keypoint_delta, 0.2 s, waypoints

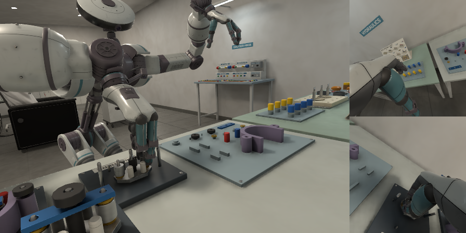R -86 191 451, 0 100 0, 56 0 -83, 5, tips 22 39 153, 24 75 155, 9 55 79. L 248 -106 1103, 0 100 0, -83 0 55, 119, tips 22 14 152, 30 -130 154, 6 -130 154. Camera 241, -2 23 97, 100 7 0

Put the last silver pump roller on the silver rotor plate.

R500504500503500496497500505t501510497i502489497m500500500 L500500501
